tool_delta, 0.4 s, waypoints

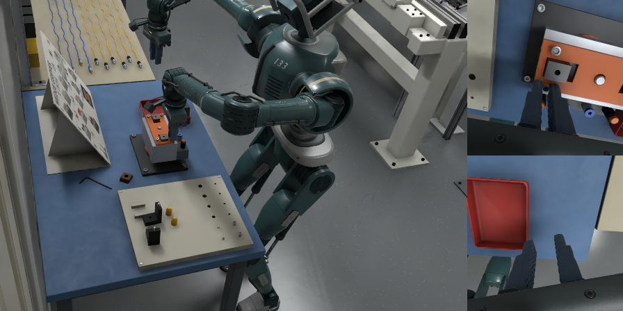R -144 991 1641, -1 100 -1, -60 0 80, 24. L -50 1049 1293, 1 100 0, -35 1 94, 9. Base. Camera 1155, 9 65 76, 99 -13 0

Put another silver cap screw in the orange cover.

R500500501 L500500502499499500515 B500500500
